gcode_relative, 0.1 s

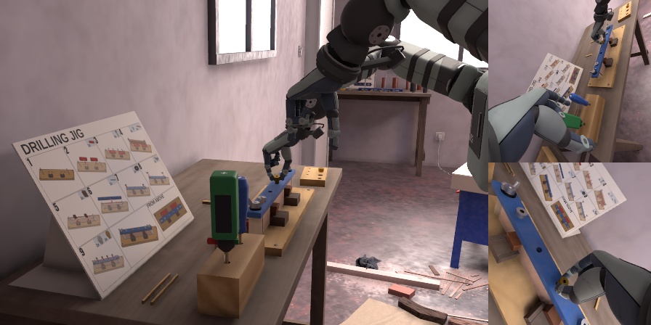R 563 -116 100, -1 0 -100, 97 26 -1, 6, tips 14 25 104, 13 49 106, 6 38 53, -8 35 47. L 415 318 284, 1 0 -100, -86 51 -1, 48, tips 13 2 105, 12 -80 106, 5 -36 62, -9 -34 55. Base. Camera 303 1098 432, 27 -94 -23, -96 -27 0

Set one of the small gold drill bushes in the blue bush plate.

T1 G91 G1 X-0.4 Y-0.2 Z1.5 A0.0 B0.0 C0.0 S0.0
T2 G91 G1 X0.0 Y0.0 Z0.0 A0.0 B0.0 C0.0 S47.3
